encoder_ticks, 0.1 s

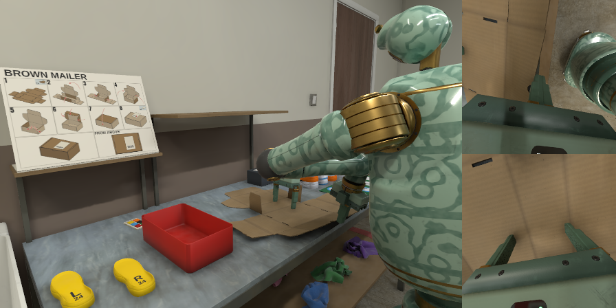R joints 75 4 -74 49 98 -95 -18, 590 -27 17, -1 14 -99, 100 -1 -1, 99. L joints 77 6 -103 119 88 -117 65, 315 -27 36, 27 -1 -96, -96 0 -27, 0. Torso joints 285. Base. Camera -213 759 422, 83 -54 -17, -55 -84 -2
2904,2090,1206,2611,3158,965,1841,99,2918,2112,879,3404,3047,716,2790,0,285,0,0,2048

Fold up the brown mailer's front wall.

2896,2087,1203,2602,3147,979,1829,100,2926,2106,874,3408,3041,693,2811,0,285,0,0,2048
